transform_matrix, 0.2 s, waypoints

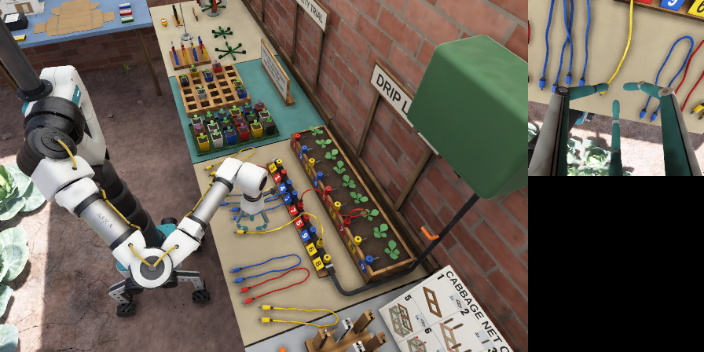R 521 -241 99, -4 4 -100, -16 -99 -3, 34, tips 0 -24 199, 20 11 199, -20 12 199. Base. Camera 469 -840 1156, 10 61 -79, 98 -18 -1
matrix: 0.986 -0.164 -0.042 0.521 -0.162 -0.986 0.036 -0.241 -0.047 -0.029 -0.998 0.099; gripper: 0.034; thumb: 0.000 -0.024 0.199; index: 0.020 0.011 0.199; middle: -0.020 0.012 0.199
base: 0.000 0.000 0.000

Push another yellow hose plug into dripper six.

matrix: 0.945 -0.223 -0.240 0.491 -0.216 -0.975 0.056 -0.222 -0.246 -0.001 -0.969 0.046; thumb: 0.000 -0.023 0.199; index: 0.021 0.012 0.199; middle: -0.021 0.012 0.199
